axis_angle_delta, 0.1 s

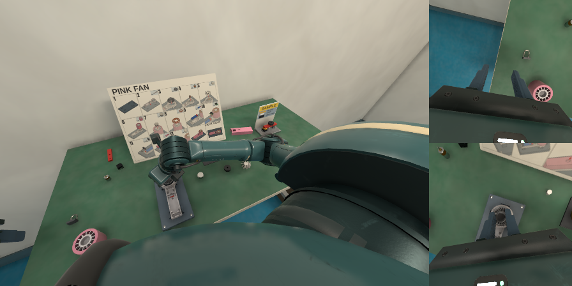R 424 -73 60, 44 15 -89, 33 -95 0, 22. L 436 303 111, 32 6 -95, -18 -98 -12, 50. Base. Camera 96 -47 501, 58 -41 -71, -58 -82 0

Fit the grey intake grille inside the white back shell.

right position: -0.1 0.2 -0.3; gripper: 0.0
left rotation: -0.77 -0.52 -0.38 0.1
base: 0.0 0.0 0.0
